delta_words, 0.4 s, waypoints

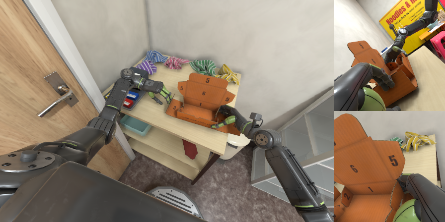R 233 501 371, -80 50 33, 37 -1 93, 96, tips 12 -14 121, 20 114 119, 5 110 124, -11 111 120, -25 104 102. L -13 494 458, 54 82 -17, -78 57 26, 38, tips 15 -21 125, 23 -73 126, 6 -74 126, -9 -41 65, -21 -39 59. Base. Camera 1334, 0 78 63, 100 0 0

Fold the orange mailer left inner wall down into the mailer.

R right 1 down 4 near 1 tipnear 1t495512502i500492503m499488502r500496501l498496502 L right 21 up 10 near 7 tipaway 2 cw 1 tipright 9 open 3t500501500i500499500m500499500r500500501l500500500 B500500500
